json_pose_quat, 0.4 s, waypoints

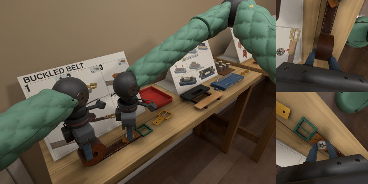R 595 -268 27, 0 0 -100, -57 82 0, 30. L 654 -109 59, 0 0 -100, -93 36 0, 38. Camera 325 102 470, 46 -74 -50, -86 -51 -2
{"right": {"position": [0.595, -0.268, 0.027], "rotation": [0.000, 0.301, -0.954, -0.001], "gripper": 0.030}, "left": {"position": [0.654, -0.109, 0.059], "rotation": [0.002, -0.567, 0.824, 0.002], "gripper": 0.038}}

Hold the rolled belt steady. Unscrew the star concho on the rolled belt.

{"right": {"rotation": [0.000, 0.250, -0.968, -0.001], "gripper": 0.040}, "left": {"position": [0.654, -0.108, 0.060], "rotation": [0.001, -0.566, 0.824, 0.001], "gripper": 0.000}}
